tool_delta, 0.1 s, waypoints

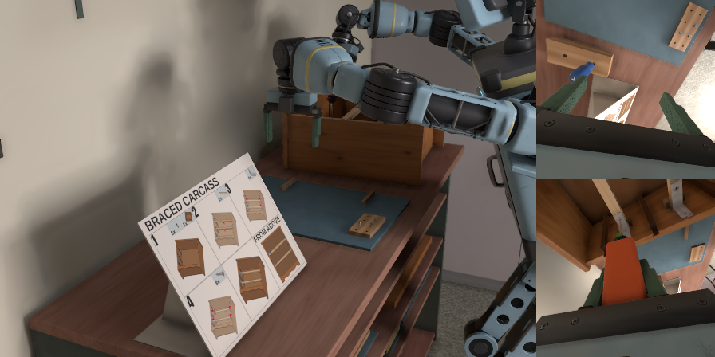R 192 455 2002, -25 92 -31, 79 1 -61, 42. L 47 477 1485, -1 100 -1, 92 1 -40, 110. Base. Camera 750, -1 36 93, 100 2 0

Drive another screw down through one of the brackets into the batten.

R505499513499500501490 L500498500500500500500 B500500500
